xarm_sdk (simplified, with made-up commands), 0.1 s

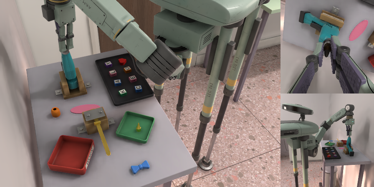R 562 -190 1214, 3 -10 -99, 13 99 -9, 12. Base. Camera 955 467 1696, -55 -47 -69, -66 75 1
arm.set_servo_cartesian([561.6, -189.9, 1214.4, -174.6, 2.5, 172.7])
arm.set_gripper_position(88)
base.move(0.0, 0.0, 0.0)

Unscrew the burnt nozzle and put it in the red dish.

arm.set_servo_cartesian([563.0, -190.0, 1214.4, -173.6, -0.8, 202.1])
arm.set_gripper_position(3)
base.move(0.0, 0.1, 0.0)
